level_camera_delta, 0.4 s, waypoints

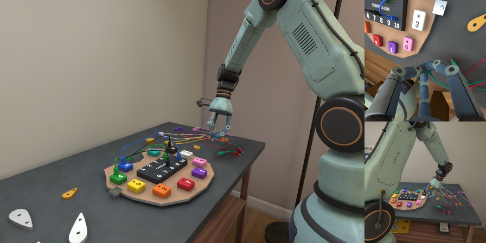R 139 274 792, -19 93 -33, 71 36 60, 2, tips 0 -6 143, 11 2 144, -9 2 143. Base. Camera 1143, 1 27 96, 100 -3 0

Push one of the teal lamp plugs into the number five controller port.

R458467473515513471528t500519487i463487467m534487470
